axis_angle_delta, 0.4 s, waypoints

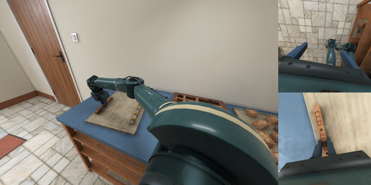R 619 -432 30, 6 -22 -97, -96 -27 1, 17. L 300 280 148, 1 1 -100, 0 -100 -1, 110. Base. Head -57 30. Camera 78 -76 469, 47 -73 -50, -84 -54 0

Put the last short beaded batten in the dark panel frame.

right position: -0.6 -0.4 4.3; rotation: 0.18 -0.98 0.11 0.1; gripper: 0.9
left position: 0.0 0.0 0.0
head: 0.2 -0.1
